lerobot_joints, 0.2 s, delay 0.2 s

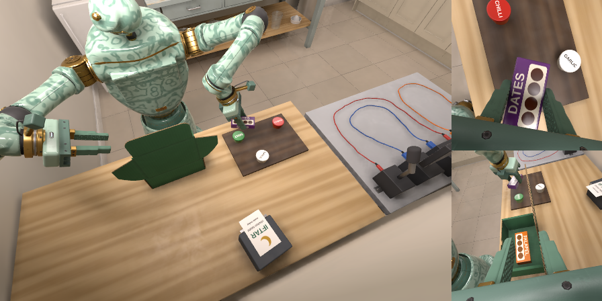R joints 117 37 -63 65 -84 109 -85, 623 -150 305, -3 83 -56, 100 3 0, 35. L joints 146 41 -120 106 -122 111 -95, 572 283 131, 19 37 -91, 90 -44 1, 44. Torso joints 146. Base. Camera 1039 37 752, -50 18 -84, 38 92 -3
{"right_j1.pos": 117.2, "right_j2.pos": 37.2, "right_j3.pos": -62.6, "right_j4.pos": 65.2, "right_j5.pos": -84.4, "right_j6.pos": 109.0, "right_j7.pos": -85.0, "right_grip.pos": 31, "left_j1.pos": 145.8, "left_j2.pos": 40.6, "left_j3.pos": -120.1, "left_j4.pos": 105.7, "left_j5.pos": -122.5, "left_j6.pos": 111.5, "left_j7.pos": -95.4, "left_grip.pos": 40, "t1.pos": 145.8, "forward.pos": 0.0, "left.pos": 0.0, "turn_left.pos": 0.0}

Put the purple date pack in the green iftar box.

{"right_j1.pos": 116.1, "right_j2.pos": 34.0, "right_j3.pos": -61.3, "right_j4.pos": 61.5, "right_j5.pos": -83.1, "right_j6.pos": 106.6, "right_j7.pos": -85.2, "right_grip.pos": 31, "left_j1.pos": 144.6, "left_j2.pos": 31.3, "left_j3.pos": -111.2, "left_j4.pos": 111.8, "left_j5.pos": -118.4, "left_j6.pos": 105.3, "left_j7.pos": -100.9, "left_grip.pos": 38, "t1.pos": 145.9, "forward.pos": 0.0, "left.pos": 0.0, "turn_left.pos": 0.0}
